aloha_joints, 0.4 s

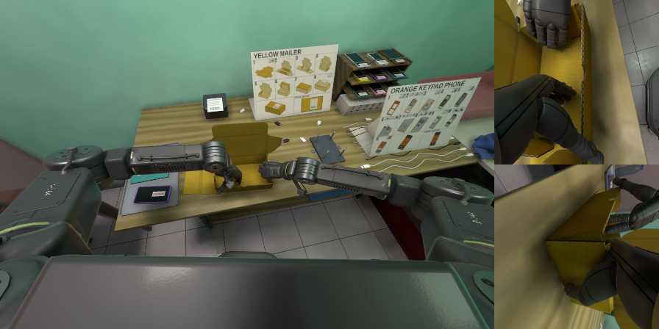R joints 52 49 -89 110 37 -27 -31, 469 -82 19, 61 2 -79, -10 99 -6, 9, tips 14 30 103, 18 52 104, 3 52 105, -10 51 102, -23 49 91. L joints 63 37 -93 114 55 -70 35, 390 71 38, -27 28 -92, -63 67 39, 81, tips 13 10 103, 17 -89 104, 3 -89 105, -10 -90 102, -23 -85 87. Torso joints 752. Base. Head 1 57. Camera 123 1 609, 54 1 -84, 1 -100 0
[1.103, 0.646, -1.614, 1.986, 0.955, -1.227, 0.602, 1.00, 0.013, 0.010, 0.103, 0.017, -0.089, 0.104, 0.003, -0.089, 0.105, -0.010, -0.090, 0.102, -0.023, -0.085, 0.087, 0.900, 0.848, -1.556, 1.915, 0.646, -0.465, -0.534, 0.11, 0.014, 0.030, 0.103, 0.018, 0.052, 0.104, 0.003, 0.052, 0.105, -0.010, 0.051, 0.102, -0.023, 0.049, 0.091, 0.752, 0.000, 0.000, 0.000, 0.015, 0.997]

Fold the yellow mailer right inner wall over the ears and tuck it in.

[1.158, 0.605, -1.678, 1.899, 1.043, -1.194, 0.490, 1.00, 0.013, 0.011, 0.104, 0.017, -0.089, 0.104, 0.003, -0.089, 0.105, -0.010, -0.090, 0.102, -0.023, -0.087, 0.086, 0.892, 0.846, -1.554, 1.906, 0.632, -0.454, -0.536, 0.00, 0.013, 0.033, 0.102, 0.018, 0.050, 0.104, 0.004, 0.051, 0.105, -0.010, 0.052, 0.102, -0.023, 0.049, 0.091, 0.753, 0.000, 0.000, 0.000, 0.013, 0.997]
